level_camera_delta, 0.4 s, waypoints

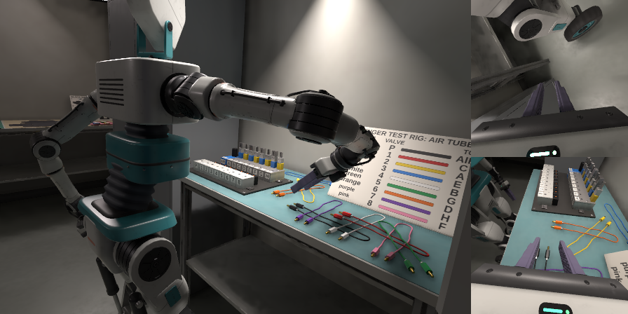R 233 285 880, -45 68 58, 79 0 62, 50. L -519 694 1152, 48 85 21, -80 52 -29, 30. Base. Camera 1207, 1 21 98, 100 -5 0

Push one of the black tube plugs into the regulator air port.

R500500500500500500473 L500500500 B500500500
